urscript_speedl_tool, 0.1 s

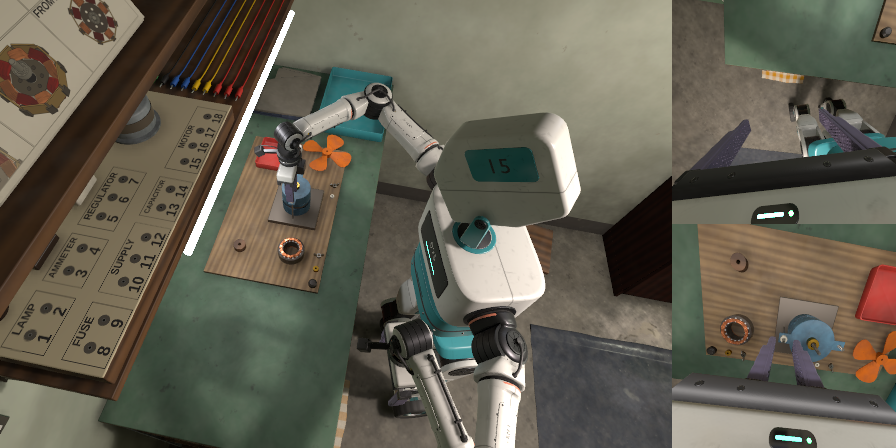R -76 1086 806, 1 100 0, 17 0 99, 32. L 191 1023 241, 0 100 0, -9 0 100, 128. Base. Camera 2103, 5 84 54, 100 -6 0

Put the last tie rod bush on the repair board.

speedl(in_tool([0.002, -0.001, 0.018, 0.00, 0.00, 0.00]), a=5) # right
rq_move(192) # right
speedl(in_tool([0.000, 0.000, 0.000, 0.00, 0.00, 0.00]), a=5) # left
rq_move(0) # left
set_base([0.000, 0.000, 0.00])
